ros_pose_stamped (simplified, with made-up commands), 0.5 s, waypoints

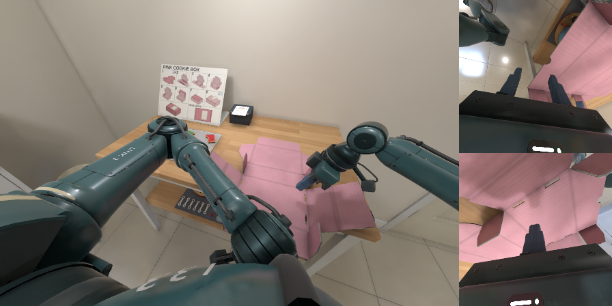R 458 -87 68, -1 37 -93, -96 26 12, 0. L 254 -28 49, 31 -19 -93, 93 26 25, 55. Base. Head 19 40. Camera 110 27 446, 73 24 -64, 32 -95 0
right_pose: {position: {x: 0.4577, y: -0.0872, z: 0.0681}, orientation: {x: -0.589, y: 0.785, z: 0.156, w: 0.108}}
right_gripper: {position: 0.0000}
left_pose: {position: {x: 0.2537, y: -0.0275, z: 0.0491}, orientation: {x: 0.607, y: 0.773, z: 0.020, w: 0.183}}
left_gripper: {position: 0.0552}
base: {forward: 0.0000, left: 0.0000, turn_left: 0.000}
head: {pan: 0.324, tilt: 0.700}

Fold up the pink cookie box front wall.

right_pose: {position: {x: 0.4606, y: -0.0891, z: 0.0136}, orientation: {x: -0.690, y: 0.703, z: 0.119, w: 0.126}}
right_gripper: {position: 0.0008}
left_pose: {position: {x: 0.2911, y: -0.0316, z: 0.0115}, orientation: {x: 0.703, y: 0.673, z: 0.088, w: 0.212}}
base: {forward: 0.0000, left: 0.0001, turn_left: 0.000}
